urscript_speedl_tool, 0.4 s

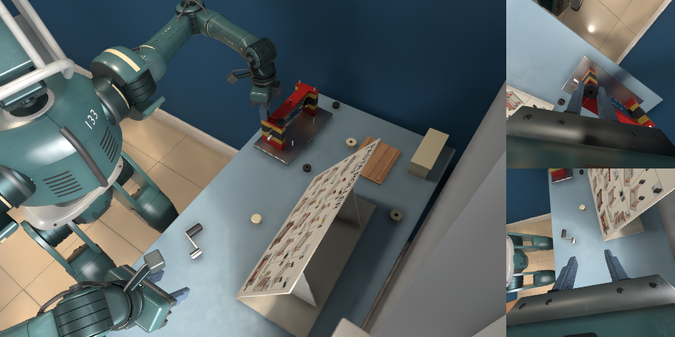R -196 672 251, 28 82 50, 83 5 -55, 50. L -19 809 814, 0 100 0, 26 0 97, 25. Base. Camera 950, -5 80 60, 100 7 0

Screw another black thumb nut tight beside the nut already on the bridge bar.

speedl(in_tool([0.000, 0.000, 0.000, 0.00, 0.00, 0.00]), a=5) # right
rq_move(138) # right
speedl(in_tool([-0.001, 0.001, -0.004, -0.02, 0.02, -0.55]), a=5) # left
rq_move(163) # left
set_base([0.000, 0.000, 0.000])
